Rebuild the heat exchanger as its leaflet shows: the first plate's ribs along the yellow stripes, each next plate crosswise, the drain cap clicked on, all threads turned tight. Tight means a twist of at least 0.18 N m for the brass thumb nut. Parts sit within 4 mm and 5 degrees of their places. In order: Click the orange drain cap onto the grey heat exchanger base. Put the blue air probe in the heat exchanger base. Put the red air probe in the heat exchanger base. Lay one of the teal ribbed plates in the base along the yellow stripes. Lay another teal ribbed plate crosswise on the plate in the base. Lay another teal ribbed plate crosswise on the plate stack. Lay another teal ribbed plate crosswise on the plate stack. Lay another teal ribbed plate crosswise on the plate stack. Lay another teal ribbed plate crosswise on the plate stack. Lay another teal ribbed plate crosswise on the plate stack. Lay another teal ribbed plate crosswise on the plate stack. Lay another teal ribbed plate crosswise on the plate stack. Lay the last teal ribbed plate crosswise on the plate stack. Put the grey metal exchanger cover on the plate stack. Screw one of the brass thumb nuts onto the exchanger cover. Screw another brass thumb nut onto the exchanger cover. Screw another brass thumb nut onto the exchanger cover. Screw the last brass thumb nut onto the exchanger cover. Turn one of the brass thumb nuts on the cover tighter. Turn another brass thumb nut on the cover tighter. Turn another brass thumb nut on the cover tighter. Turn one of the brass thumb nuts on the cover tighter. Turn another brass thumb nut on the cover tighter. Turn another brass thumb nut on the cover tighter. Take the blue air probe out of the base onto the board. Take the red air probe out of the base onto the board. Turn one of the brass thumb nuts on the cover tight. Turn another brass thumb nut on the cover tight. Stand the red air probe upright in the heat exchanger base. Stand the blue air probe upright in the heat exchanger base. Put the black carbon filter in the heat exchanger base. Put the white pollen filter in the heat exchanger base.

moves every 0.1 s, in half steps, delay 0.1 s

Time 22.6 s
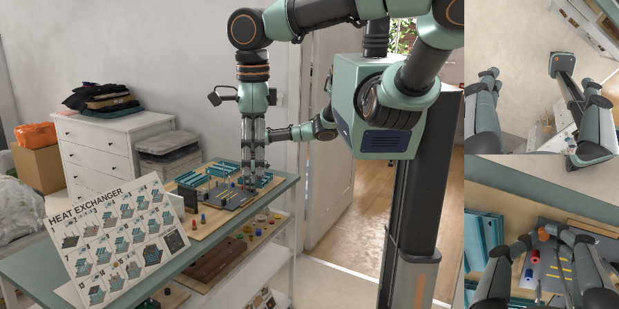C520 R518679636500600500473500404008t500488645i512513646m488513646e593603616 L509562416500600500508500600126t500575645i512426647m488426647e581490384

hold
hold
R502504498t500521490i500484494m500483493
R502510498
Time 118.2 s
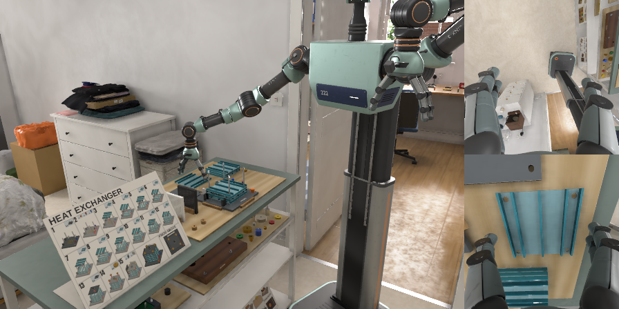C520 R444678678500600500418500557126t500419642i512579643m488580643e518589674 L606556483500600500441500580126t500575645i512426647m488426647e681484505

R502498498
hold
hold
R503500503t500501501m500498501
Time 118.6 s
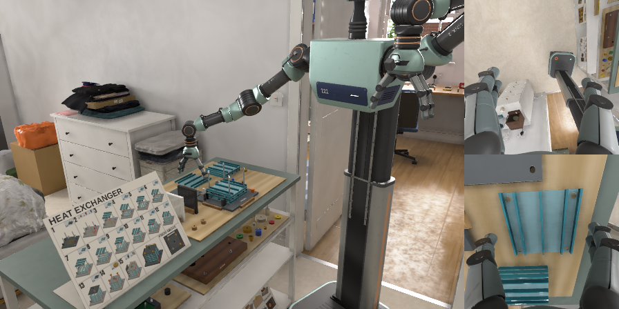C520 R444677678500600500418500557126t500419642i512579643m488580643e518588674 L606555483500600500441500580126t500575645i512426647m488426647e681483505

R503512503t500505503i500496503m500494503
R502526500
R500530500t500505503i500494503m500495503
R500518500t500503501i500492501m500496501
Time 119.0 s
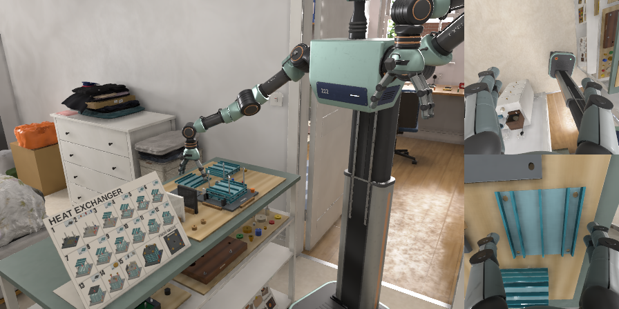C520 R444681679500600500418500557126t500423644i512577645m488576645e515587670 L606555483500600500441500580126t500575645i512426647m488426647e681483505

R501492496t500503501m500495501
R504474493t500503500i500499500m500495500
R510468494t500498499i500502500m500495500
R508466493i500503500m500496500
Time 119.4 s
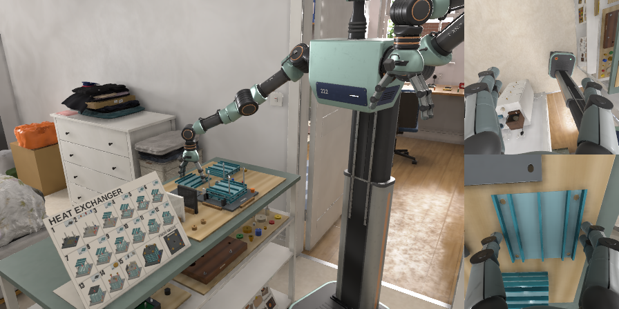C520 R444681677500600500418500557126t500427646i512570646m488570647e515587670 L605555482500600500441500580126t500575645i512426647m488426647e681483505

R505466489m500496500
R505454460m500496500
R508438428t500499500m500496500
R512434419m500496500
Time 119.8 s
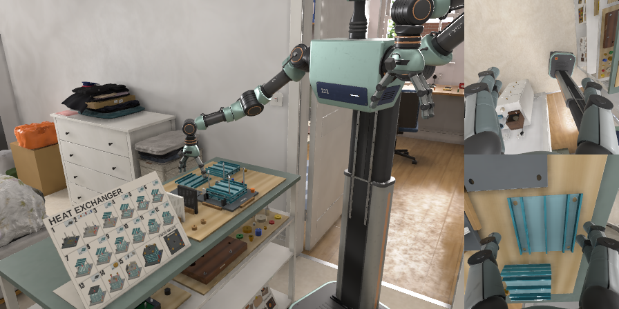C520 R445673673500600500418500557126t500424645i512573646m488564647e521589677 L606555483500600500441500580126t500575645i512426647m488426647e681483505

R511442421m500496499
R508462444m500496499
R505482477m500496500
Rm500495500
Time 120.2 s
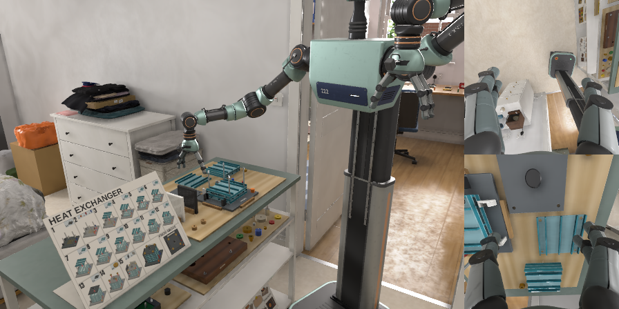C520 R447661657500600500418499557126t500423645i512573646m488559646e523592677 L606555482500600500441500580126t500575645i512426647m488426647e681483505

Rm500494500
Rm500495500
Rm500495500
Rm500494500
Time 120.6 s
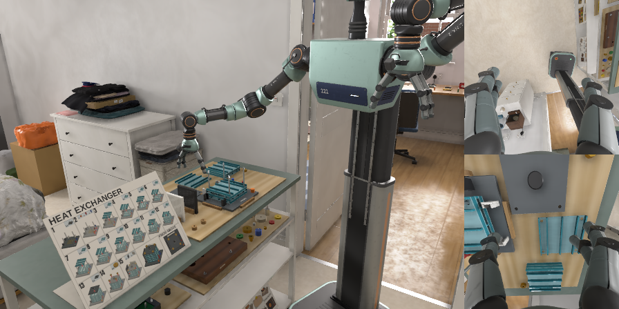C520 R447661657500600500418500557123t500423645i512573646m488553646e523592677 L606555483500600500441500580126t500575645i512426647m488426647e681483505

B497499495
Rm500495500 L504498501 B488498482
Rm500495500 B476496465
Rm500495500 B465494449
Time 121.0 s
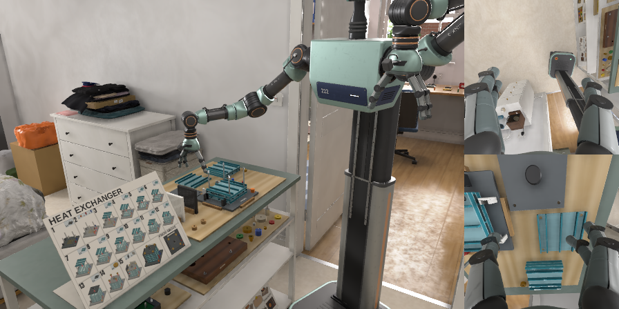C520 R449661661500600501419500559120t500423645i512573646m488547646e526591681 L604555483500600501442500582126t500575645i512426647m488426647e680483506

Rm500495500 B459493440
Rm500495500 B458493440
Rm500495500 B462494446
Rm500495500 B472496458
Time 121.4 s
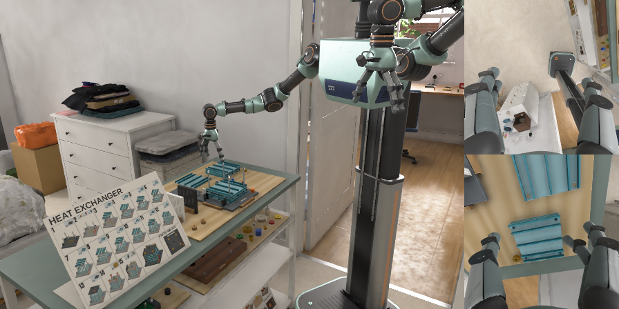C520 R472661703500600500430500571117t500423645i512573646m488542646e551591709 L596554502500600500457500590126t500575645i512426647m488426647e675484509

Rm500495500 B486498477
Rm500495500
Rm500495500
Rm500495500
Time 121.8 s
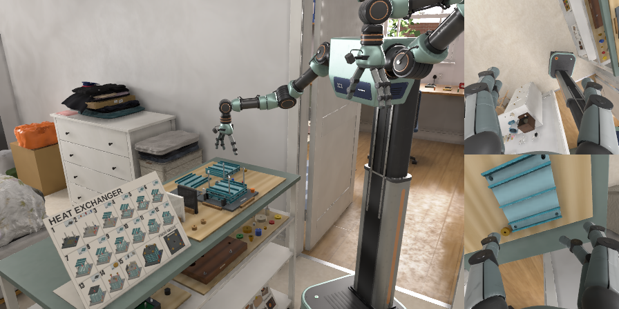C520 R487661720499600500436500577114t500423645i512573646m488536646e564592719 L594554510500600500464500593126t500575645i512426647m488426647e671483511

Rm500495500
Rm500495500
Rm500495500
Rm500495500
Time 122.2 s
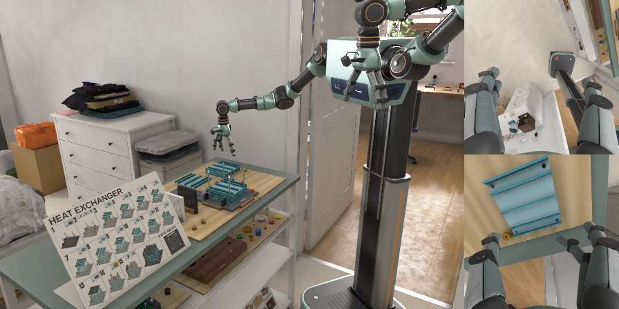C520 R484661719500600500436500577111t500423645i512573646m488531646e564591719 L591555509500600500464500593126t500575645i512426647m488426647e671483511

Rm500495500
Rm500495500
Rm500495500
Rm500495500
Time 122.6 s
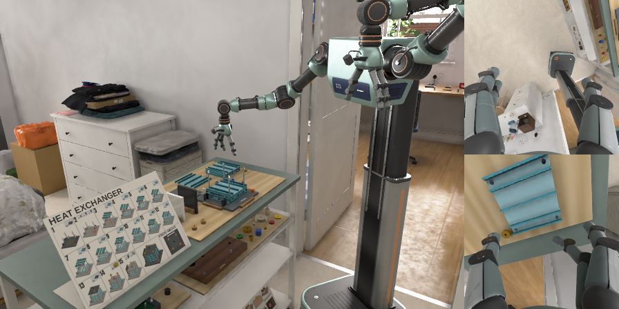C520 R485661719500600500436500577109t500423645i512573646m488525646e564592719 L592555509500600500464500593126t500575645i512426647m488426647e671483511

Rm500495500
Rm500495500
Rm500495500
R502498500m500495500
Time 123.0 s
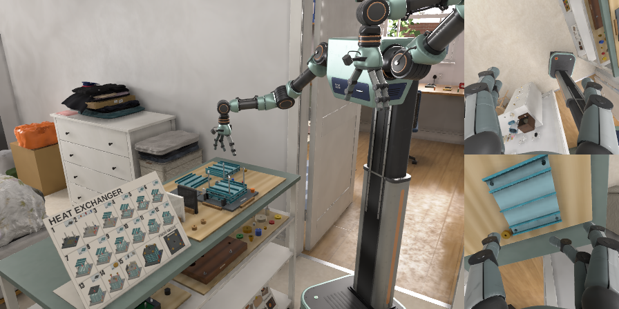C520 R485661719500600500436500577106t500423645i512573646m488519646e564591719 L592555509500600500464500593126t500575645i512426647m488426647e671483511

Rm500495500
Rm500495500
Rm500495500
R504496499m500495500
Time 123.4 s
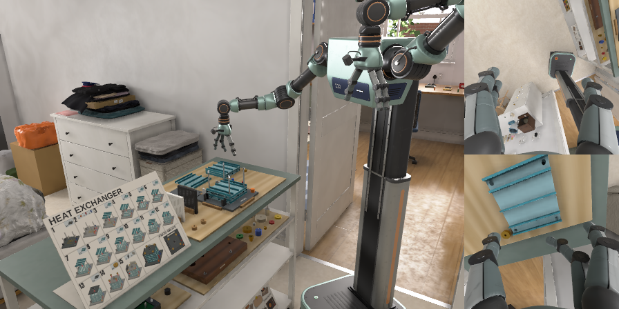C520 R485661719500600500436500577103t500423645i512573646m488513647e564591719 L592555509500600500464500593126t500575645i512426647m488426647e671483511

R505472487m500495500
R505442468500498500500m500495500
R504440433500494500500m500495500
R504458397500490500500t500508503i500495502m500497499
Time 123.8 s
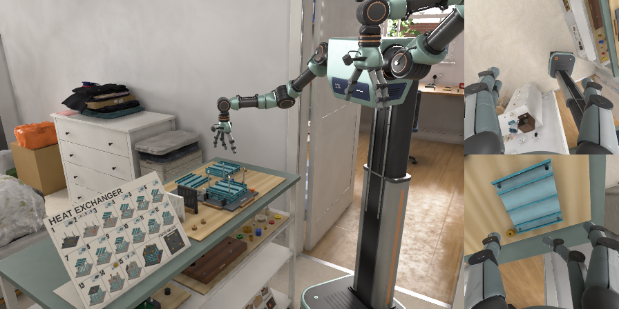C520 R485655716500600500436500576100t500423645i512573646m488508647e565591720 L592555509500600500464500593126t500575645i512426647m488426647e671483511

R503470374500490500500t500504501i500498500m500498500
R506476370500490500500t500506500i500495500
R507478368500490500500t500506499
R507480375500488498500t500511499i500496499
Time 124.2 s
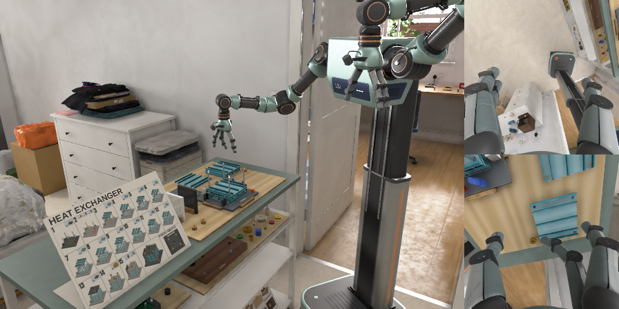C520 R486648691499600500430499572091t500429646i512570647m488505647e563598709 L592555509500600500464500593126t500575645i512426647m488426647e671483511

R507480377498488500500t500512500i500496500
R505480374498490500500t500513500i500495500
R505480374500490500500t500512500i500495500
R505482376500490500500t500511500i500495500
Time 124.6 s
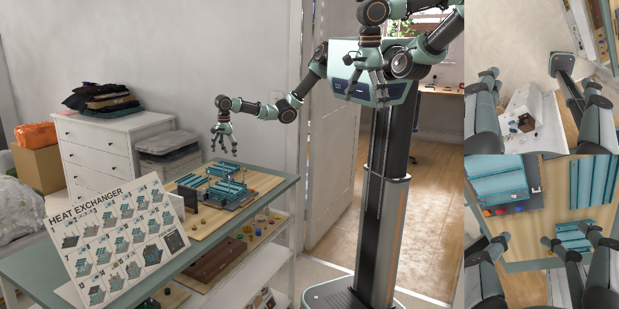C520 R487644663500600500425500566075t500442646i512564647m488504647e561603686 L592555509500600500464500593126t500575645i512426647m488426647e671483511

R506486372500490500500t500509500i500495500
R506494380500490500500t500507500i500495500
R506516409500492500500t500505500i500495500 L503498503
R505540448500494500500t500505500i500495500
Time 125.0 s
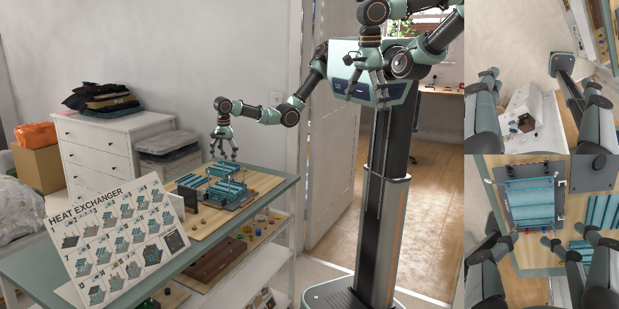C520 R487642636500600500420500560060t500454646i512558647m488504647e560601663 L592555509500600500464500593126t500575645i512426647m488426647e671483511

R502536480t500505500i500495500
Rt500505500i500495500
R501500504t500505500i500495500
Rt500505500i500495500
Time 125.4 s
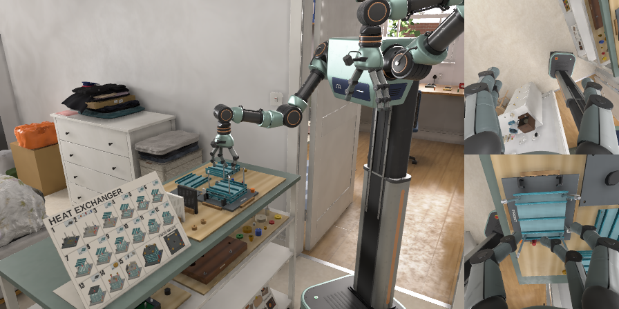C520 R488648628500600501418500557051t500460646i512552647m488504647e561601657 L592555509500600500464500593126t500575645i512426647m488426647e671483511

Rt500505500i500495500
Rt500505500i500495500
Rt500506500i500495500
R503500507t500506500i500495500
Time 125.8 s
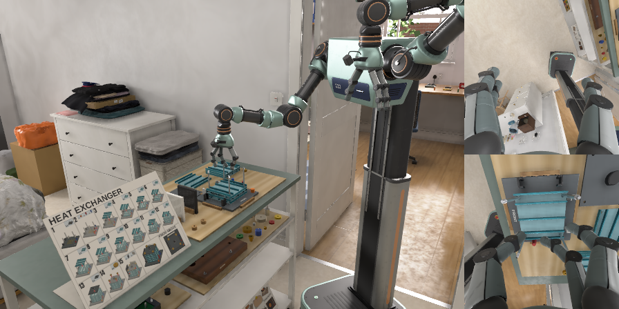C520 R488648628500600501418500557042t500466646i512547647m488504647e561601657 L592555509500600500464500593126t500575645i512426647m488426647e671483511

Rt500506500i500495500
Rt500506500i500495500
Rt500506500i500495500
Rt500506500i500495500
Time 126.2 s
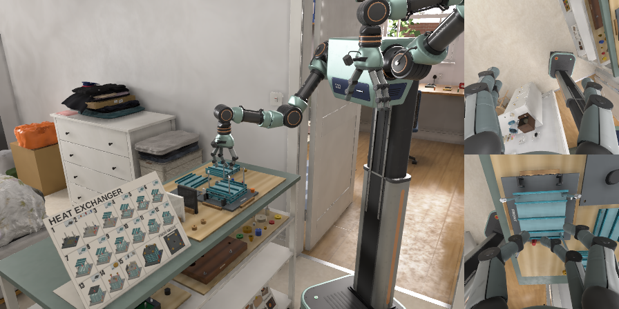C520 R488648629500600500418500557033t500473646i512541647m488504647e561601658 L592555509500600500464500593126t500575645i512426647m488426647e671483511

Rt500506500i500495500
Rt500506500i500495500
Rt500506500i500495500
Rt500506500i500495500
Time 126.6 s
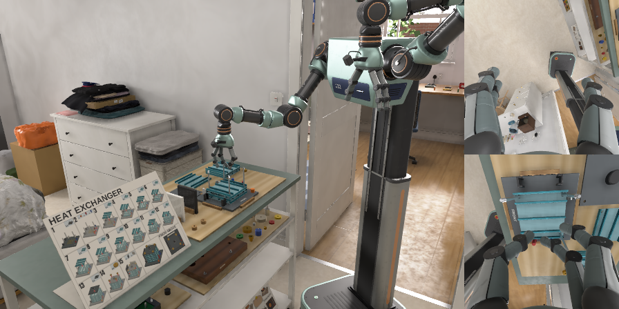C520 R488648629500600501418500557023t500480646i512535647m488504647e561601658 L592555509500600500464500593126t500575645i512426647m488426647e671483511

Rt500506500i500495500
Rt500506500i500495500
Rt500506500i500495500
Rt500506500i500495500
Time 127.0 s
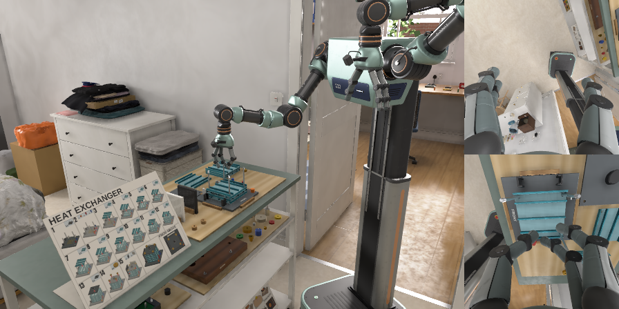C520 R488648629500600501418500557013t500487646i512530647m488504647e561601658 L592555509500600500464500593126t500575645i512426647m488426647e671483511

Rt500506500i500495500
Ri500495500
R501492506t500491499i500490500m500511500
R499474522t500483499i500500499m500519500
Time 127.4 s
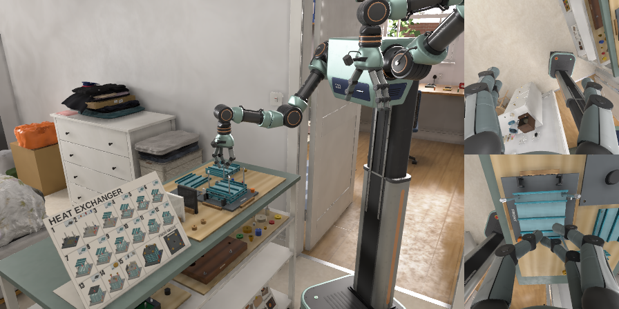C520 R488648629500600501418500557003t500494646i512524647m488505647e561601658 L592555509500600500464500593126t500575645i512426647m488426647e671483511

R496458544t500478500i500511500m500524500
R495464579t500473500i500521500m500527500
R491478607t500471500i500526500m500527500
R489486616t500470500i500527500m500530500
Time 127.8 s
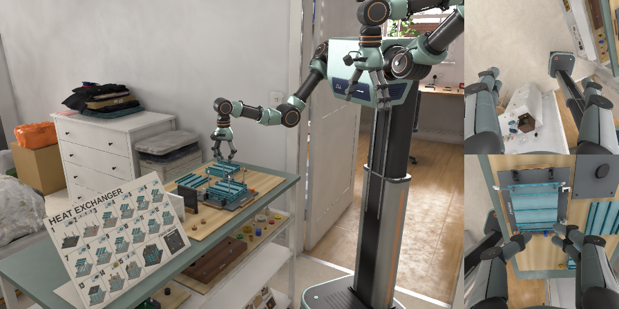C520 R487641638500600501418500557040t500471646i512530647m488528647e560602665 L592555509500600500464500593126t500575645i512426647m488426647e671483511

R489490614t500471500i500524500m500530500
R492504592t500471499i500524500m500525500
R495516569t500476496i500522497m500521496
R499512533i500518496m500516495
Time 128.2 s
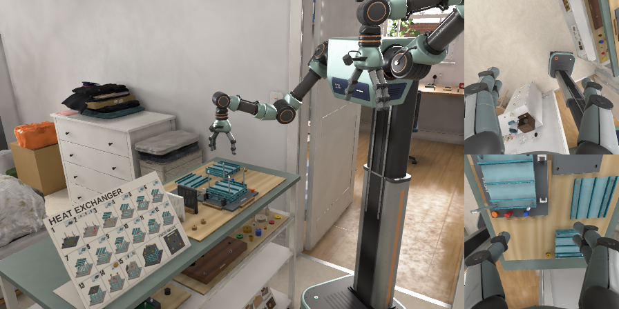C520 R484640661500600500418500557111t500434647i512561647m488564648e558601684 L592555509500600500464500593126t500575645i512426647m488426647e671483511

hold
Rt500497498i500506498m500506498
R502498500t500498499
hold
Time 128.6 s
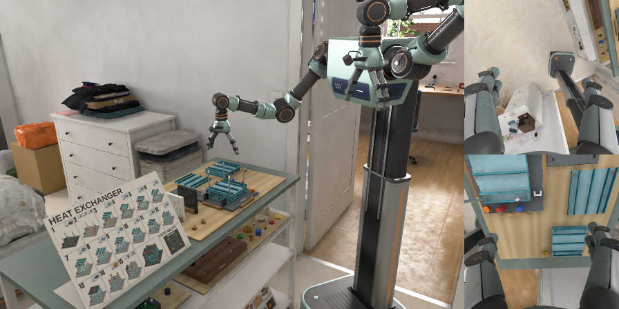C520 R484642665500600500418500557126t500420643i512579644m488579643e558601687 L592555509500600500464500593126t500575645i512426647m488426647e671483511

R502498502 B503501505
B512503519
Rt500501500 B522507536
R497500493500500500500 B528509544
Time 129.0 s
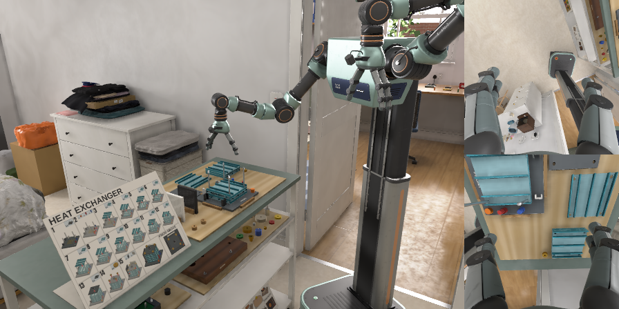C520 R482642661500600500417500555126t500418642i512580643m488580643e555601684 L594554508500600500462500592126t500575645i512426647m488426647e672483511

B526509541
B516505525
R505496503 B508502513
B512502518
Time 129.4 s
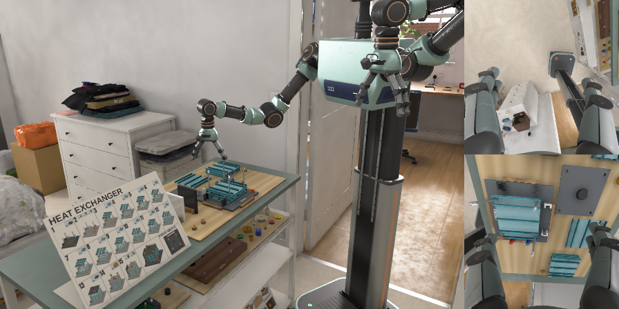C520 R469643633501600501411500546126t500419642i512580643m488580643e541601666 L597556492501600501452500588126t500575645i512426647m488426647e677483507

B522503534
B528505543
B526504539
B516503522
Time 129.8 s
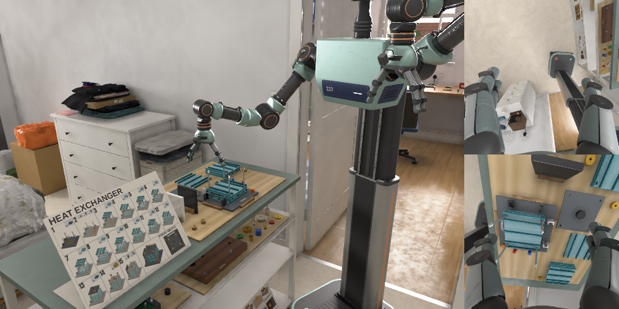C520 R465641618499600499407500538126t500419642i512580643m488580643e531601653 L607553490499600499444500583126t500575645i512426647m488426647e680483507

hold
hold
hold
hold
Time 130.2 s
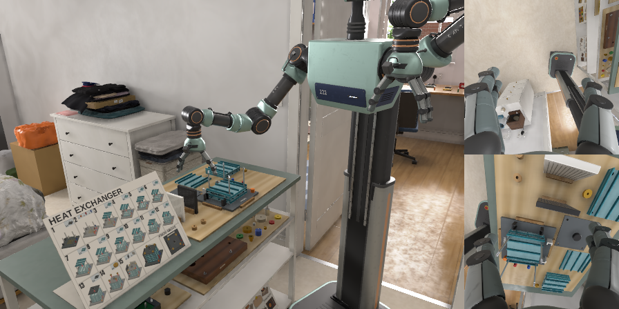C520 R460643604501600501406500534126t500419642i512580643m488580643e527602647 L604556481501600501441500581126t500575645i512426647m488426647e683484505

hold
hold
hold
hold
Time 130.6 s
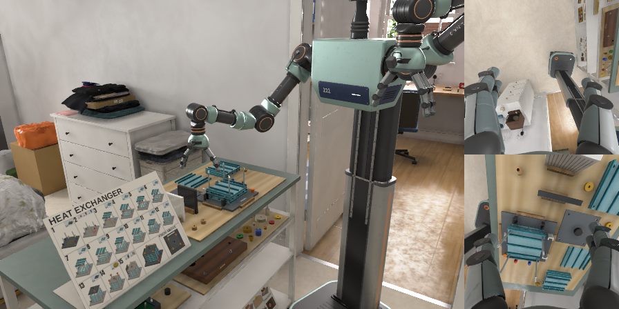C520 R462642607500600500406500534126t500419642i512580643m488580643e527601646 L607555485500600500441500581126t500575645i512426647m488426647e681483506

hold
R508494508 L512494511
R505502507 L508502508
R500518502e497516495 L502518502e490510500
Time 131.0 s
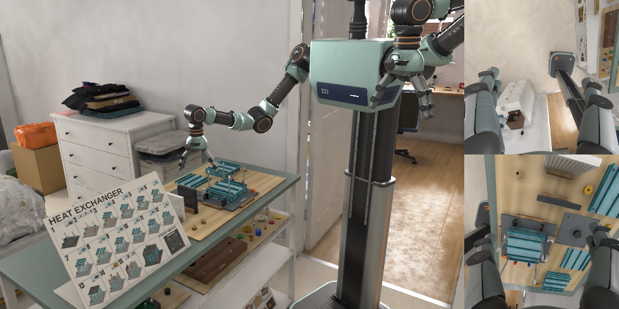C520 R461642606500600500406500534126t500419642i512580643m488580643e527601647 L606555483500600500441500581126t500575645i512426647m488426647e682483506

R498532498e497534495 L497534497e491526504
R498536498e497538497 L497536497e495532505
R500524500e498528500 L500524500e497524503
hold
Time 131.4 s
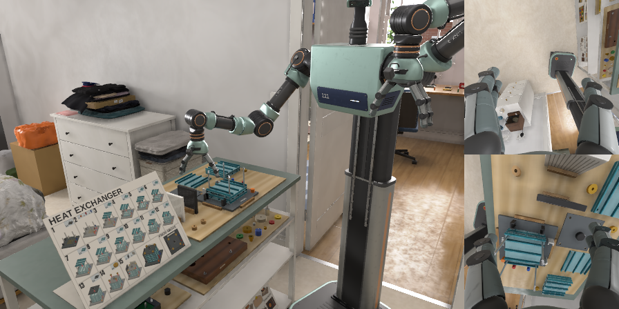C520 R461648606500600500406500534126t500419642i512580643m488580643e527607646 L606561483500600500441500581126t500575645i512426647m488426647e681489506

hold
hold
R502500502
hold
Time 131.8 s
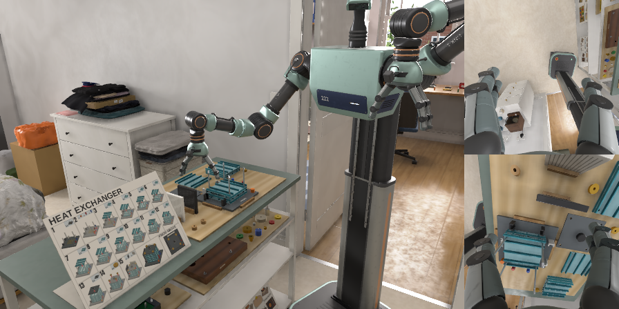C520 R461649606500600500406500534126t500419642i512580643m488580643e527609646 L606562483500600500441500581126t500575645i512426647m488426647e682490506

R497492503
R495468521500502500500
R492454547500504500500
R483472584500506500500
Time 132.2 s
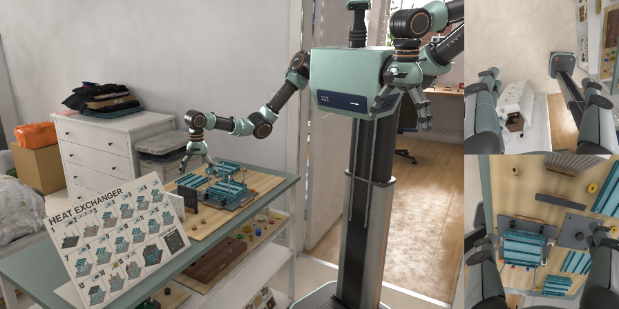C520 R460647607500600500406500535126t500419642i512580643m488580643e526608648 L606562483500600500441500581126t500575645i512426647m488426647e682490506

R477500612500508500500
R473514623498512500500
R472520619498512500500
R472522619500512500500
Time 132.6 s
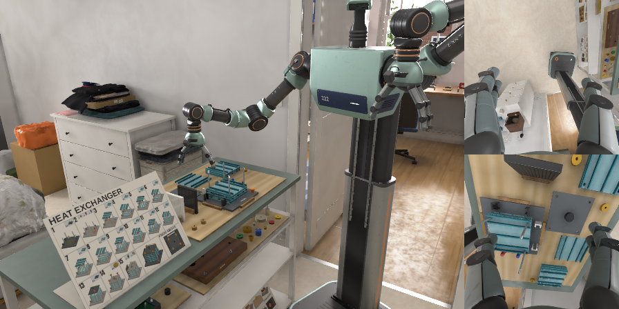C520 R456645628500600500409500540126t500419642i512580643m488580643e523603667 L606562483500600500441500581126t500575645i512426647m488426647e682491506

R475522613500510500500
R477522614500510500500
R477530614500512500500
R476546609500512502500
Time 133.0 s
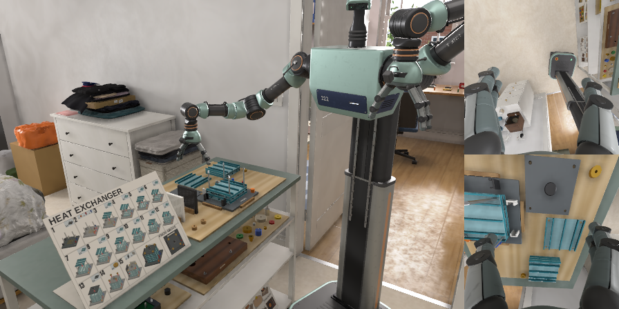C520 R449650654501600500412501548126t500419642i512580643m488580643e523594684 L606562483500600500441500581126t500575645i512426647m488426647e682490506

R479564596502510502500
R486584573502510500500
R489596549500508500500
R495584523
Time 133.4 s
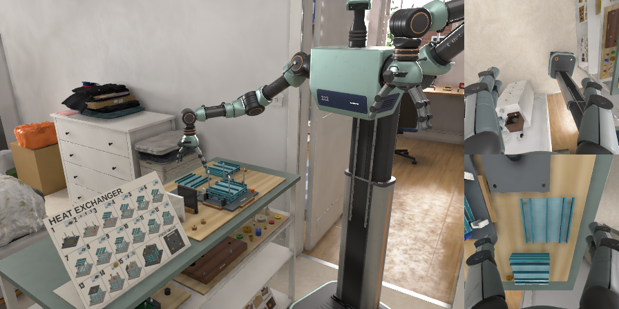C520 R445664675501600500417501555126t500419642i512580643m488580643e522592686 L606562484500600500441500581126t500575645i512426647m488426647e681490506

R500562508502502502500
R502530500
hold
hold
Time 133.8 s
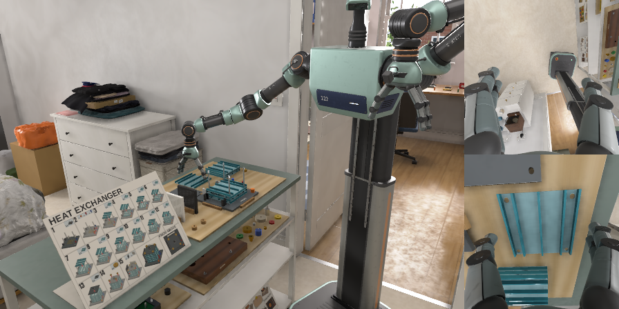C520 R444678678500600500418501557126t500419642i512580643m488580643e519594678 L606562483500600500441500581126t500575645i512426647m488426647e681490506

hold
hold
hold
R503498497
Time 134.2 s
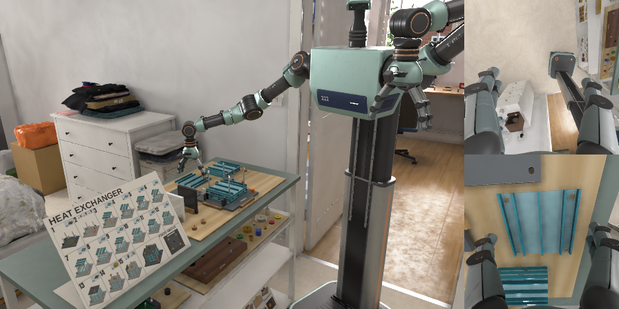C520 R444678678500600500418500557126t500419642i512580643m488580643e520594678 L606562483500600500441500581126t500575645i512426647m488426647e681490506

R503498497
hold
hold
R505512503
